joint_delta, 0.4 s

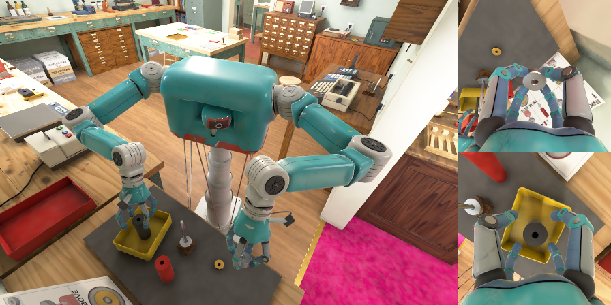R joints 67 38 -61 104 -122 83 8, 502 -94 981, 36 15 -92, -34 -90 -28, 72, tips 0 -42 123, 41 0 123, 0 43 123, -43 0 123. L joints 75 60 -59 101 -106 83 130, 551 250 1085, 39 -3 -92, 26 96 8, 31, tips 0 23 122, 22 0 123, 0 -22 123, -22 0 123. Torso joints 502. Base. Camera 763 259 1595, -72 -20 -67, -31 95 5

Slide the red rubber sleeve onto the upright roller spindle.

R569466526433563513428502t500499500i502500500m500501500r499500500 L500500500500500499500485t500490495i481496491m500521490r519496491 B500500500
